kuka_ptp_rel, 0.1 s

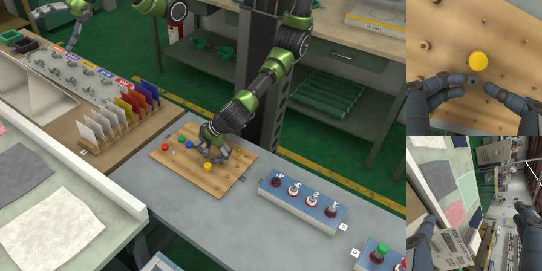R joints 14 15 117 0 -109 0, 648 -363 402, 87 -22 -44, 43 -11 90, 126, tips 0 -75 146, 12 74 147, -12 74 147. L joints -1 4 75 41 -70 96, 493 148 12, 0 0 -100, 30 -96 0, 26, tips 0 22 130, 12 -21 131, -12 -21 131. Torso joints 819. Base. Camera 1138 626 897, -56 -45 -69, -61 79 -1

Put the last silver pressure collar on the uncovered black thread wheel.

L: PTP_REL {A1 0.05, A2 0.08, A3 -0.33, A4 0.08, A5 0.16, A6 -0.24}
L: GRIP(25.4)
